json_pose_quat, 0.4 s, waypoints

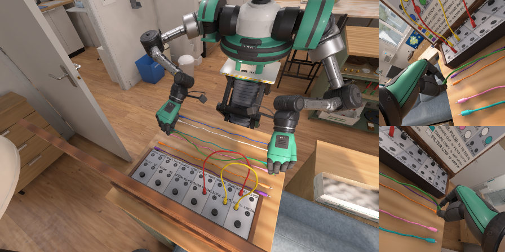R 515 -189 90, 7 -15 -99, 99 -11 9, 0, tips 13 36 125, 16 57 127, 6 44 65, -10 42 59, -22 41 53. L 520 219 93, 9 14 -99, -99 -7 -10, 0, tips 13 -36 125, 16 -57 126, 7 -45 66, -10 -42 58, -21 -41 53. Base. Camera 877 145 635, -57 -37 -73, -46 88 -8
{"right": {"position": [0.515, -0.189, 0.090], "rotation": [0.082, 0.746, 0.661, -0.022], "gripper": 0.000, "thumb": [0.013, 0.036, 0.125], "index": [0.016, 0.057, 0.127], "middle": [0.006, 0.044, 0.065], "ring": [-0.010, 0.042, 0.059], "little": [-0.022, 0.041, 0.053]}, "left": {"position": [0.520, 0.219, 0.093], "rotation": [0.083, -0.732, 0.676, 0.014], "gripper": 0.000, "thumb": [0.013, -0.036, 0.125], "index": [0.016, -0.057, 0.126], "middle": [0.007, -0.045, 0.066], "ring": [-0.010, -0.042, 0.058], "little": [-0.021, -0.041, 0.053]}, "base": [0.000, 0.000, 0.000]}

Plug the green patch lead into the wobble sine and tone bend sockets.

{"right": {"position": [0.527, -0.146, 0.123], "rotation": [-0.095, 0.757, 0.638, 0.106], "thumb": [0.015, 0.045, 0.123], "index": [0.017, 0.048, 0.124], "middle": [0.006, 0.044, 0.066]}, "left": {"position": [0.533, 0.218, 0.127], "rotation": [-0.097, -0.745, 0.650, -0.116], "thumb": [0.014, -0.042, 0.123], "index": [0.016, -0.050, 0.124], "ring": [-0.010, -0.042, 0.057]}}
